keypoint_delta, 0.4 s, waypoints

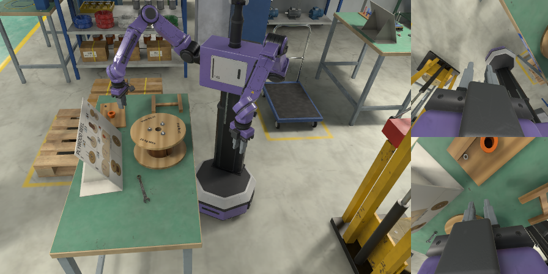R -428 963 1360, 1 100 0, 29 0 96, 22. L 174 867 931, 0 100 0, -66 0 75, 28. Base. Camera 1981, 2 66 75, 100 -3 0

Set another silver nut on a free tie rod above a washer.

R403525611523500501474499501 L501500500 B500500500
